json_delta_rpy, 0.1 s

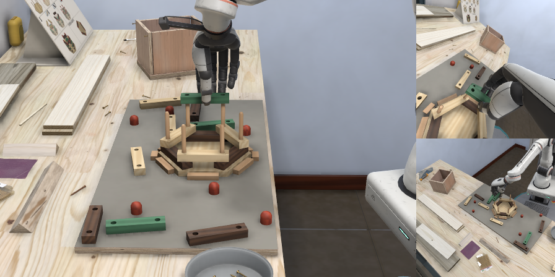R 535 -269 150, 1 0 -100, -17 -99 0, 21, tips 21 45 176, 30 88 178, 6 87 177, -18 85 173, -39 86 155. Base. Camera 829 1246 736, -18 -89 -42, -98 20 -1

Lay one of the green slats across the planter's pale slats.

{"arm": {"position": {"x": 0.0, "y": 0.1, "z": -6.1}, "grip": 0.05}}
